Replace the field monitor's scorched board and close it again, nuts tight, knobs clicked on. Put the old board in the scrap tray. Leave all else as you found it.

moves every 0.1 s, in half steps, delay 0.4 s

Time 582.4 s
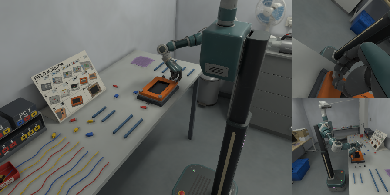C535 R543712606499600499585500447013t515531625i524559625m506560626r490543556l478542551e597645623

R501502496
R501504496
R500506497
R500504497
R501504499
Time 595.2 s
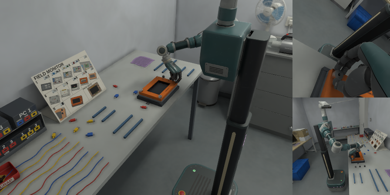C535 R542715606499600499562500422013t515532623i524561625m506561625r490540563l479539556e599647622

R503500500500614500500t504516495m499491496l500500498
R504500498501612501500r500501498l500501498
R504500498501606501500i498492497e572438499
R503500497501596501500
R503500497501588501500r500501499l500501499
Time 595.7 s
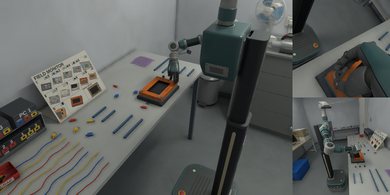C535 R542715607499600500475500403012t514533624i524560625m506561625r490540559l479539553e621640622

R503500497500574503500
R503500497499560501500
R501500496500552500500i498491497r499501499l500501500
R503500494500550500500e515500492
R503498494500552500500e522516485
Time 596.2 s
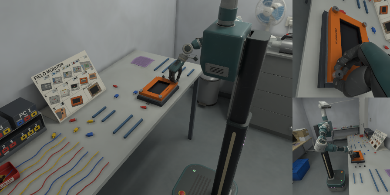C535 R542715607499600501409500459012t515533623i524561625m505560625r490541557l478541551e634627622

R501500493500558500500t502509498i498493498m501494498r500501499e526534478
R500500494501560501500t502511497i498492498m501493498
R500500494500564500500t502514496i498491497m500492497
R500500494500582500500t503515495m499491496e518586451
R500500494501600499500
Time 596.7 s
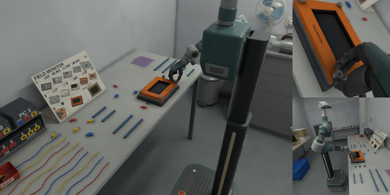C535 R542715607500600501400500507012t515533624i524560625m506560625r490542556l478542551e639629619

R501498496501612499500
R500498497500614500500t502512496i498493498m500494497
R498498496500614500500t500505499i499497499m500498499e430634408
R498498496501604499500t499500500i500501500m500501500
R498500496501530499500t499499500m500502500
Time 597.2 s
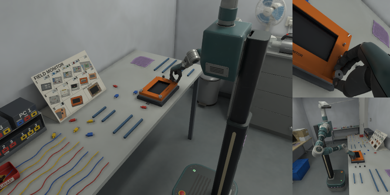C535 R543716607500600500439500579012t516533624i524560625m505559625r490543556l478542551e641655604

R500500497501446499500t500499500i500502500m500502500
R504500498500398497500t500498500i500502500m500502500e574384588
R503498497499386499500t500497500i500504500m500504500
R500500494499384499500t500497499m500503500
R498500493499388501500t500499500
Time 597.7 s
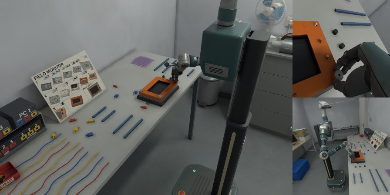C535 R543716607500600501459499591017t515530624i524562626m505562625r490543556l478542551e634670593

R500498494499404501500
R501498496499422501500t500501500
R500498497497432500500i500501500m500501500r500499502l500498503
R500498500499438501500t500499500m501501500r500498506l500499503
R501498501500444500500m501501500
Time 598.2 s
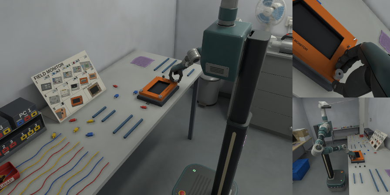C535 R543716607500600502402500520023t515528624i524566625m505565625r490543556l478542551e642637615

R500498500500448500500l501498503
R500498497500448500500r500500502l501498503
R498498496500446500500r500500502l501499503
R498498496500434500500r500500502
R497498494499420501500r500500502l500500502
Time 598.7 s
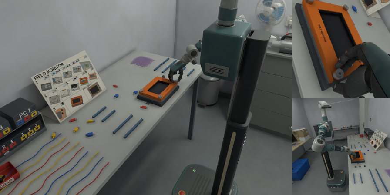C535 R543715607500600501404501472024t515527624i524566625m506566625r490541561l478540555e636627621

R498498496499410501500r500500502
R498498496500398500500r500500502l500500502
R498498496500390500500
R498500496501386499500
R500500497501386499500e408530505
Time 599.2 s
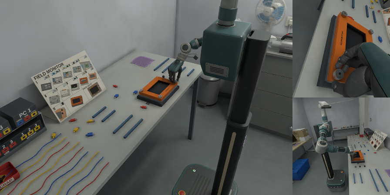C535 R542715607499600500440500420024t515527624i524567625m506567625r490541565l478539558e629636621

R501500499501386499500
R500498500501388499500t500504500i499495500m500495500
R500500497501388499500e426506500
R500500497503408500500t500504500i500494500m500495500
R501498499504450498500t500504500i500494500m500495500e470492502
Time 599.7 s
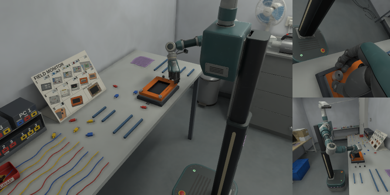C535 R542715606498600498546499411024t515527624i524566625m506566625r490541566l478539560e607647622

Rt500499500i500499499m500495500
Rt500501500i499497499m500499500
R500500500500500500500t501508498i499495498m500498498r500500499l501500499
Rt501515496i499492498m500495497r500500497l501500497
Rt501517495i499491498m500493497
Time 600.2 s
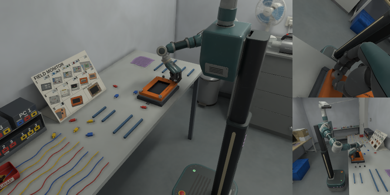C535 R542715606499600499585500447016t515529625i524561626m506560626r490541566l478539560e596647622

R501500499501522501500t501517494i498490497m500492496r500500497l501500497
R501500499501564501500r500500497l501501497
R504500498500598500500t502516495m499491496
R504500498500610500500t503516495r500500497l500500498
R503500497500614500500t504516495l500500498e581476504
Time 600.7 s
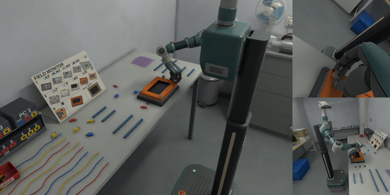C535 R542715606499600499581500442012t515533624i524560626m506560625r490540563l479539557e597647622

R503500497501614501500r500501497l500500498
R504500498501614501500
R504500498500614500500
R504500498499608501500r500501498l500501499
R503500497500598503500
